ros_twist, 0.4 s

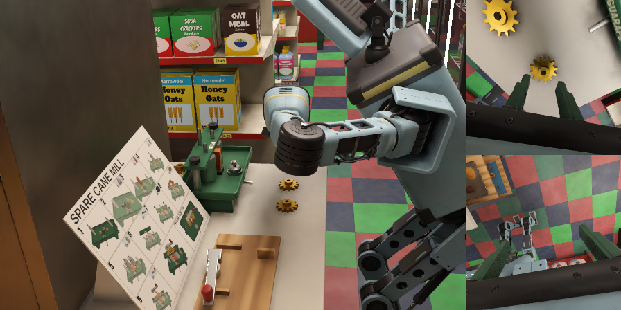R 293 -318 299, 0 0 -100, 0 -100 0, 110. L 366 167 70, 0 -1 -100, 68 -73 1, 42. Base. Camera 247 1469 741, 19 -88 -44, -98 -18 -7

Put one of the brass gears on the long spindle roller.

right_twist: {linear: {x: 0.000, y: 0.000, z: 0.000}, angular: {x: 0.00, y: 0.00, z: 0.00}}
right_gripper: {position: 0.110}
left_twist: {linear: {x: 0.000, y: 0.000, z: -0.023}, angular: {x: 0.00, y: 0.00, z: 0.31}}
left_gripper: {position: 0.042}
cmd_vel: {linear: {x: 0.000, y: 0.000}, angular: {z: 0.000}}
